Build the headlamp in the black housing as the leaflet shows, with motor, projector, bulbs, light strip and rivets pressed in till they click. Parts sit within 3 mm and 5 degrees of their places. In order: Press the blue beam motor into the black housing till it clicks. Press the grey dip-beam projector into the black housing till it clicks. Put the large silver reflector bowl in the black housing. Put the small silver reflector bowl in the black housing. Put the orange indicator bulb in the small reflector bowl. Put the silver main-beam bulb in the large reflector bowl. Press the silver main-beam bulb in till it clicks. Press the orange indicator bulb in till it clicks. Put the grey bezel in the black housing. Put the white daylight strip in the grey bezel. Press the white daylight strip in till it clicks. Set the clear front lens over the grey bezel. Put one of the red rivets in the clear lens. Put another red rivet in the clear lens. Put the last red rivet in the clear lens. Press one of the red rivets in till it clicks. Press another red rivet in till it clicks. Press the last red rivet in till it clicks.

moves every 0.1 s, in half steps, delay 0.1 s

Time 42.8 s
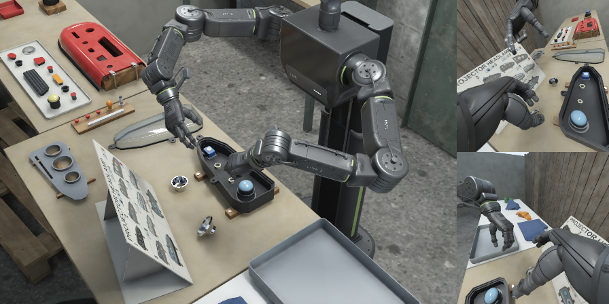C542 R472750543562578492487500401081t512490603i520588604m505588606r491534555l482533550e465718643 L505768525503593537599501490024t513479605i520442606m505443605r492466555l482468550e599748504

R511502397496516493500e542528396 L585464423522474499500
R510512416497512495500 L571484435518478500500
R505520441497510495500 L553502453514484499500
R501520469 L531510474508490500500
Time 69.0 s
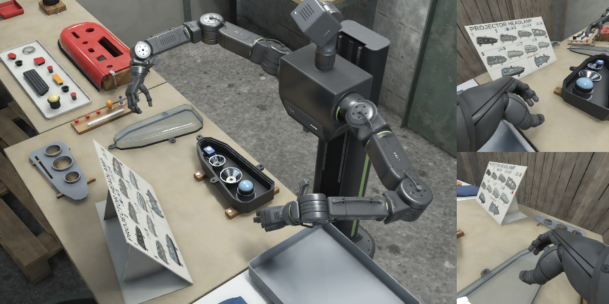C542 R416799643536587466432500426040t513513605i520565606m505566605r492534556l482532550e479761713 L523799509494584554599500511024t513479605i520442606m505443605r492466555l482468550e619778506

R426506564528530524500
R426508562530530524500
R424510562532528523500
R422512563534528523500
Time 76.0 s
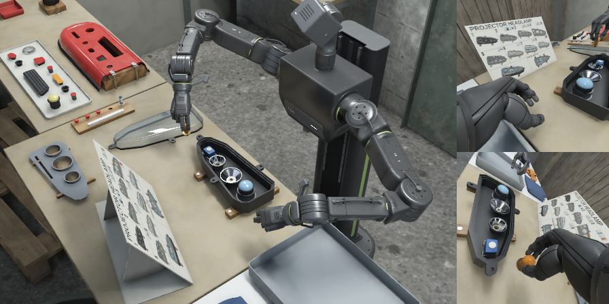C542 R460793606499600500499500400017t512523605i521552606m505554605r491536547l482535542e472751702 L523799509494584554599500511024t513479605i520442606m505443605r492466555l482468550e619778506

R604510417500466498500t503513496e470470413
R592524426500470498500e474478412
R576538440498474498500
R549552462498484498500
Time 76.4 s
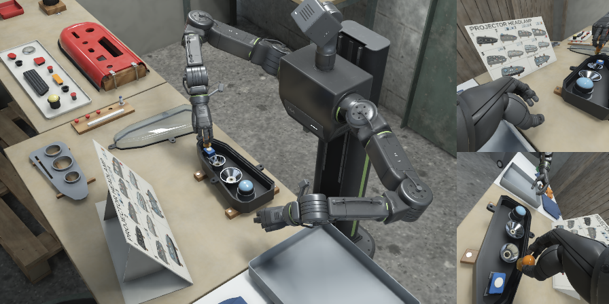C542 R478795591499600500520500402018t513523605i521552606m505554605r491536547l482535542e467745688 L523799508494584554599500511024t513479605i520442606m505443605r492466555l482468550e619778506

R525558484498492498500
R508550498
R502534502
R500520502
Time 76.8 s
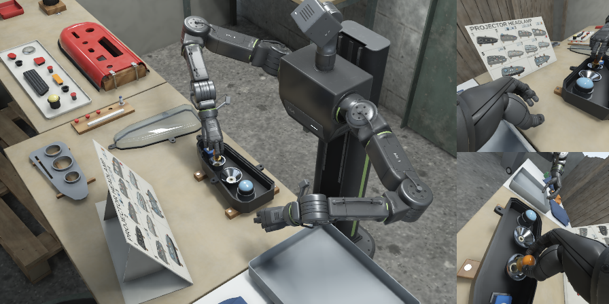C542 R484804586499600500527500404018t513523604i521552606m505554605r491536547l482535542e465747681 L523799508494584554599500511024t513479605i520442606m505443605r492466555l482468550e619778506

R500512502
hold
hold
hold
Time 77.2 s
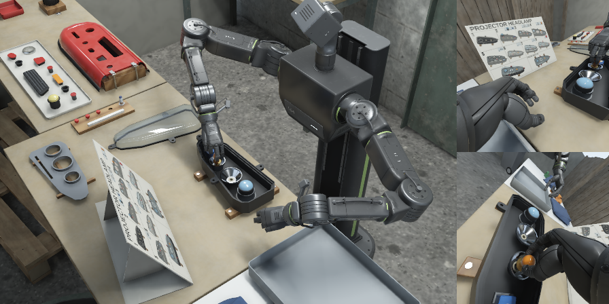C542 R484807586499600499527499404018t513523604i521552606m505554605r491536547l482535542e464749680 L523799508494584554599500511024t513479605i520442606m505443605r492466555l482468550e619778506

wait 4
R501500504
hold
hold
hold
R502502502503500497500
R502506500505500497500
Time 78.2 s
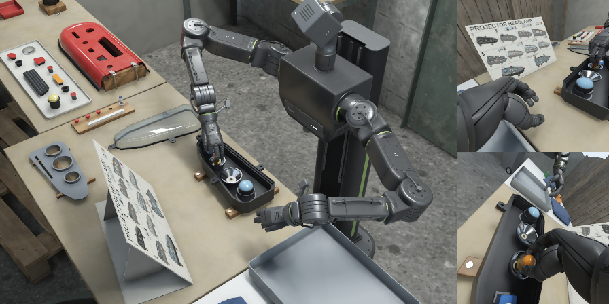C542 R484808586500600499527499404018t513523604i521552606m505554605r491536547l482535542e464749681 L523799509494584554599500511024t513479605i520442606m505443605r492466555l482468550e619778506

R502506500506500499500
R500506502
R501506504
R501508504
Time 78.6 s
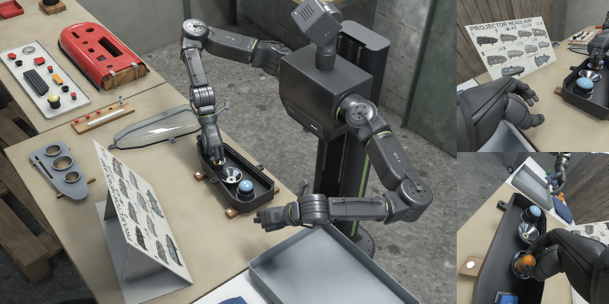C542 R484809586501600502527502404018t513523604i521552606m505554605r491536547l482535542e464749679 L523799508494584554599500511024t513479605i520442606m505443605r492466555l482468550e619778506

R500508502
R502508502
R502510502
R502508502
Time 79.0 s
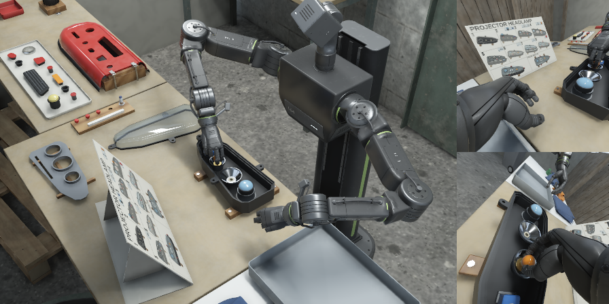C542 R484810586501600502527502404018t513523604i521552606m505554605r491536547l482535542e464750679 L523799508494584554599500511024t513479605i520442606m505443605r492466555l482468550e619778506

R500506502
Re501496494
hold
hold
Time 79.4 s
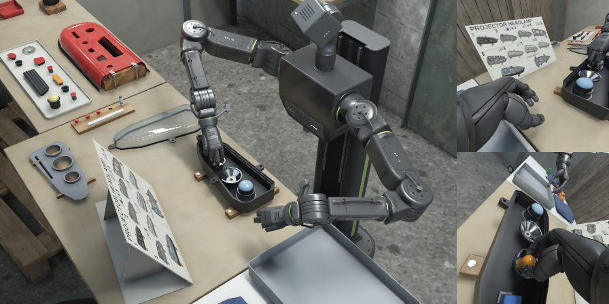C542 R484811586500600502527502404018t513523604i521552606m505554605r491536547l482535542e464750679 L523799509494584554599500511024t513479605i520442606m505443605r492466555l482468550e619778506

hold
Rt501510498i498493498m500497499
Rt500503500i499498500m500499500
Rt500499500i500501500m500501500
Rt500499500i500501500
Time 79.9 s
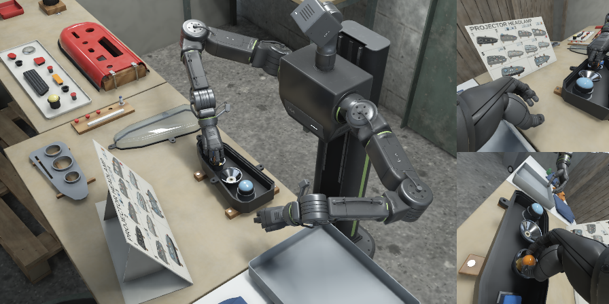C542 R484811586500600502527502404018t513522605i520552606m505554605r491536547l482535542e464749678 L523799508494584554599500511024t513479605i520442606m505443605r492466555l482468550e619778506

Rt500498500i500502500m500502500
Rt500498500i500502500m500503500
Rt500495499i500507499m500506500r500499501l500500501
Rt500495499i500509499m500506500r500498503l501498502
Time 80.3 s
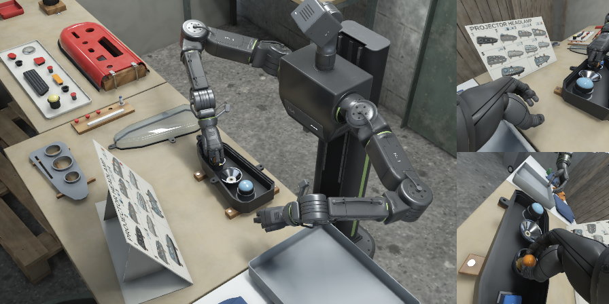C542 R484812586501600502527502404024t513520605i521555606m505557605r491536547l482535542e464749678 L523799508494584554599500511024t513479605i520442606m505443605r492466555l482468550e619778506

Rt500497500i499507499r500499505l500499504
Rt499499500l500498505
R500494502t499503500i500499500m500498500r500500506l500499506
R500476502t500506500i500498500l501499504
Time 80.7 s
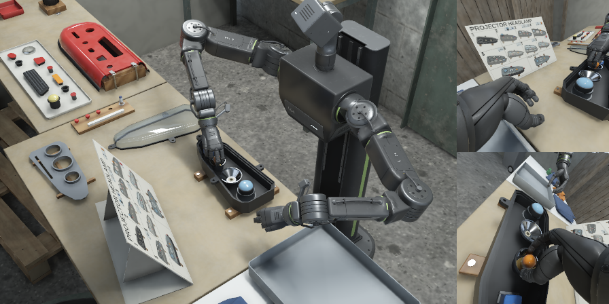C542 R484812586501600502527502404033t513516604i520562605m505562605r491534552l482533547e464749678 L523799509494584554599500511024t513479605i520442606m505443605r492466555l482468550e619778506

R495456507500502498500t500508499i500496500m500497499r501500500l501500500
R476446528501508496500t501508499i499496500m500497499r500500498
R452446550502516489500t500498500i500500501m500500501r500500501l500500501
R430458571504522481500i500501500m500501501r500500502l500500502
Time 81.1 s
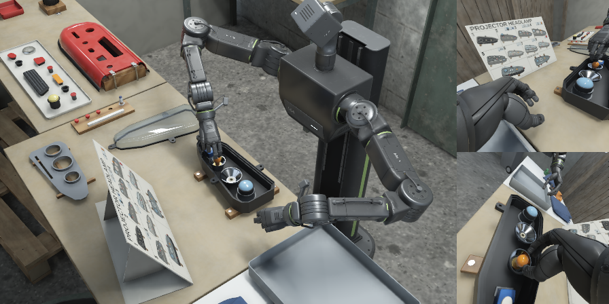C542 R482804589502600503524502403021t513524603i520558605m505558604r492534553l482533548e465748681 L523799508494584554599500511024t513479605i520442606m505443605r492466555l482468550e619778506

R418470580504524474500e522526577
R416482583503526469500r500500501e524526568
R418488580503526467500
R423492575502526465500
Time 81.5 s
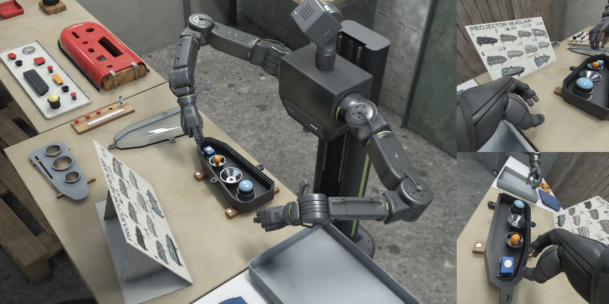C542 R468799602519598503509501400028t513519604i520559605m505560605r492534555l482533550e469752695 L523799509494584554599500511024t513479605i520442606m505443605r492466555l482468550e619778506

R423494575502526463500
R423498575500526465500
R423500577499528467500
R420500582497530470500
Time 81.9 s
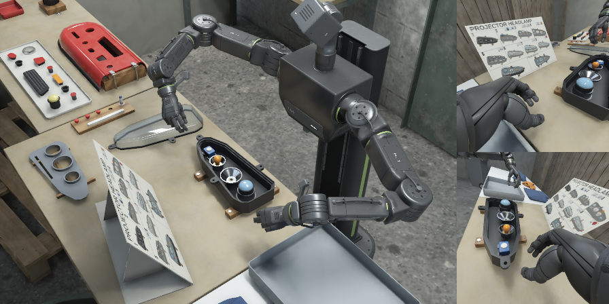C542 R454798615541591498493501400028t513519604i520559605m505560605r492534556l482533550e472757704 L523799509494584554599500511024t513479605i520442606m505443605r492466555l482468550e619778506

R417500587496532472500e513510522
R414502589496534480500
R412502592497536488500
R413504594500538500500
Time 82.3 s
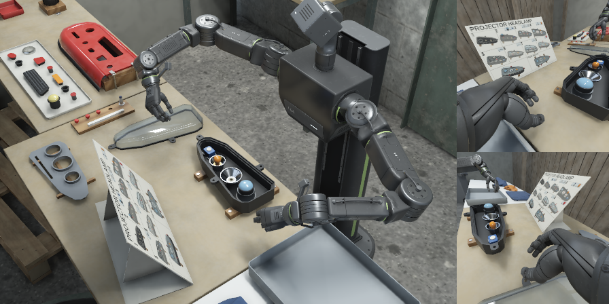C542 R439798630553583486473501404028t513519604i520559605m505560605r492534556l482533550e475760708 L523799509494584554599500511024t513479605i520442606m505443605r492466555l482468550e619778506

R415504593504538509500
R418504589508536519500
R421506584514532524500
R426506578519530529500
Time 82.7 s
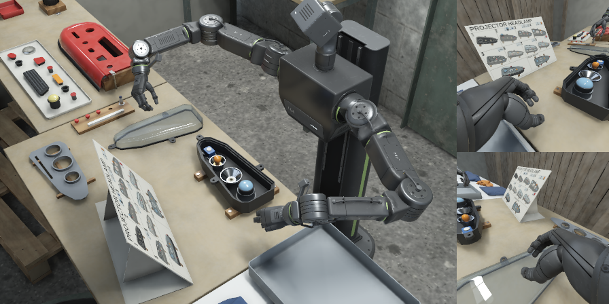C542 R423799646544586476452500412028t513519604i520559605m505560605r492534556l482533550e478762713 L523799509494584554599500511024t513479605i520442606m505443605r492466555l482468550e619778506

R431506573521528530500
R434508570524528532500
R434508568524526532500
R432512569526526531500
